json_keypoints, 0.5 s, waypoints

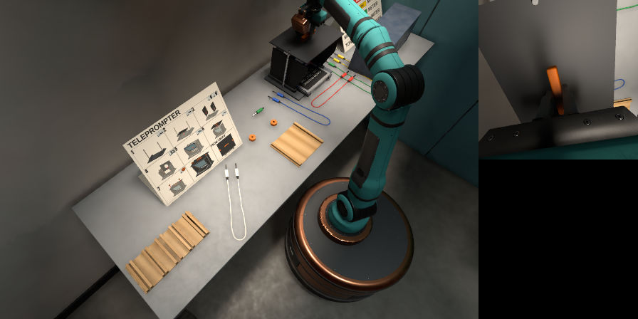R 590 -433 242, 0 0 -100, -98 20 0, 16. Base. Camera 216 742 1058, 29 -46 -84, -85 -53 0
{"arm": {"points": [590.2, -433.2, 361.7, 607.9, -436.6, 241.7, 572.9, -429.6, 241.7]}, "base": [0.0, 0.0, 0.000]}

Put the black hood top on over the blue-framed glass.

{"arm": {"points": [590.1, -432.7, 349.7, 600.2, -435.1, 229.7, 580.6, -431.1, 229.7]}, "base": [0.0, -0.1, 0.000]}
